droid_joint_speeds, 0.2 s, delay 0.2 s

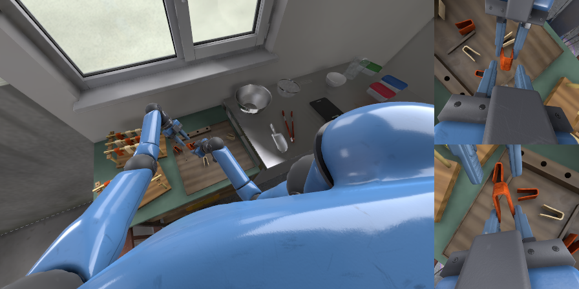R joints -11 -4 105 19 -66 -31, 517 -59 124, 50 41 -77, 64 -77 1, 29. L joints -14 46 41 32 -109 -121, 559 -23 181, -47 -40 -79, -64 77 -1, 35. Torso joints 768. Base. Camera 92 -26 878, 47 -19 -86, -38 -92 0

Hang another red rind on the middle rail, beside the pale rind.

[0.00, 0.00, 0.00, 0.00, 0.00, 0.00, 0.72, -0.06, -0.13, 0.01, 0.04, 0.14, 0.00, 0.63, 0.000, 0.000, 0.000, 0.00]
